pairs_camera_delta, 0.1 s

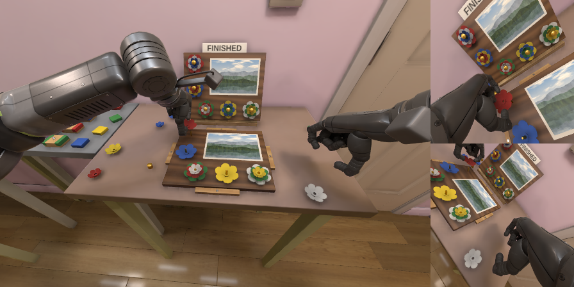R 237 32 334, 2 73 68, -32 -65 69, 27, tips 16 18 107, 16 76 108, 6 43 75, -10 40 66, -22 39 59. L -83 -50 453, 1 73 68, -3 68 -73, 26, tips 16 -19 106, 16 -75 107, 6 -44 70, -10 -41 62, -21 -40 56. Base. Head 3 26. Camera 1170, -2 -73 -68

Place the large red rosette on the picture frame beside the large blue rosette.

R: thumb thumb_x=+0 thumb_y=+0 thumb_z=+0 index index_x=+0 index_y=+1 index_z=+0 middle middle_x=+0 middle_y=+0 middle_z=+0 ring ring_x=+0 ring_y=+0 ring_z=+0 little little_x=+0 little_y=+0 little_z=+0 | L: position x=+6 y=+6 z=+5 rotation rx=-0.1 ry=+0.3 rz=+0.3 grip=-1 thumb thumb_x=+0 thumb_y=+0 thumb_z=+0 index index_x=+0 index_y=+1 index_z=+0 middle middle_x=+0 middle_y=+0 middle_z=+0 ring ring_x=+0 ring_y=+0 ring_z=+0 little little_x=+0 little_y=+0 little_z=+0 | base forward=+0 left=+0 turn_left=+0.0 | head pan=+0.1 tilt=+0.0
